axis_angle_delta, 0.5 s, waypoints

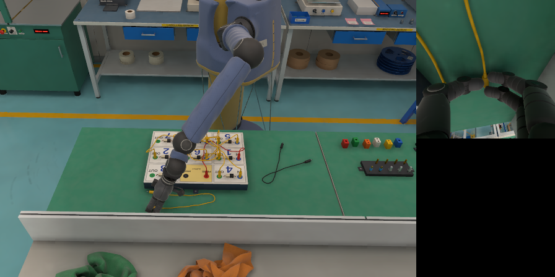R 430 -1108 9, -24 -35 -91, 59 -80 15, 2, tips 0 -15 159, 15 13 160, -15 8 158. Base. Camera 1166 -1551 1194, -50 53 -68, 71 70 2

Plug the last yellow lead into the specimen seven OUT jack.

position: 0.2 -0.1 5.9; rotation: 0.08 -0.74 -0.67 0.4; gripper: 0.0; thumb: 0.0 1.2 -0.7; index: 0.0 -1.3 -0.6; middle: 0.0 -0.4 0.0
base: 0.0 0.0 0.0
